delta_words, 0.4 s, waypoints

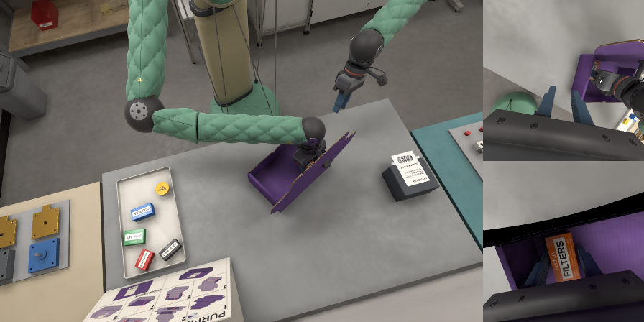R 176 931 391, 11 99 -13, -74 0 -67, 52. L 274 792 548, -18 92 -35, -70 -37 -61, 30. Base. Camera 1802, -7 91 41, 100 8 0

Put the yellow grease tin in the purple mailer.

R left 6 up 60 away 5 tipaway 0 L right 0 B500500500
